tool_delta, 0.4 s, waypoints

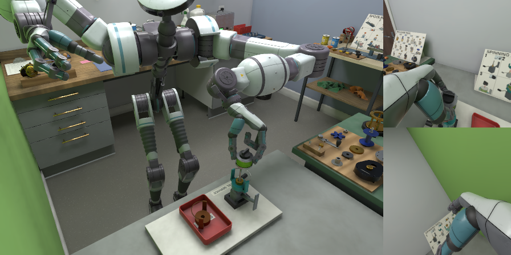R -263 218 623, 89 38 -26, -20 -19 -96, 119, tips 21 -14 152, 30 130 154, 6 130 155. L 166 534 660, -16 83 -54, -96 0 30, 27, tips 21 -24 153, 22 -88 154, 9 -56 79. Base. Camera 735, 0 54 84, 100 0 0

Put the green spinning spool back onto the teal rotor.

R500499500500500500500t500500500i500500500m500500500 L507508507500500500485t501490498i501509498m500500500 B500500500
